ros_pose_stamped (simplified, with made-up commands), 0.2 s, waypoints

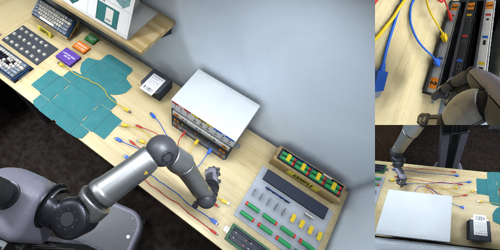R 422 -497 71, 38 -50 -78, 80 60 0, 14, tips 13 21 105, 13 58 105, 5 37 62, -9 34 55. Base. Camera 81 -431 1130, 44 12 -89, 36 -93 5
pose: {position: {x: 0.4217, y: -0.4968, z: 0.0713}, orientation: {x: 0.420, y: 0.845, z: -0.148, w: 0.296}}
gripper: {position: 0.0140}
thumb: {thumb_x: 0.0127, thumb_y: 0.0205, thumb_z: 0.1048}
index: {index_x: 0.0125, index_y: 0.0578, index_z: 0.1051}
middle: {middle_x: 0.0052, middle_y: 0.0365, middle_z: 0.0621}
ring: {ring_x: -0.0085, ring_y: 0.0337, ring_z: 0.0551}
base: {forward: 0.0000, left: 0.0000, turn_left: 0.000}

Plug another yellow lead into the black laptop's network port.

pose: {position: {x: 0.3987, y: -0.5176, z: 0.0718}, orientation: {x: 0.504, y: 0.807, z: -0.162, w: 0.262}}
gripper: {position: 0.0141}
thumb: {thumb_x: 0.0125, thumb_y: 0.0214, thumb_z: 0.1038}
index: {index_x: 0.0124, index_y: 0.0580, index_z: 0.1050}
middle: {middle_x: 0.0048, middle_y: 0.0364, middle_z: 0.0619}
ring: {ring_x: -0.0085, ring_y: 0.0338, ring_z: 0.0548}
base: {forward: 0.0000, left: 0.0001, turn_left: 0.000}
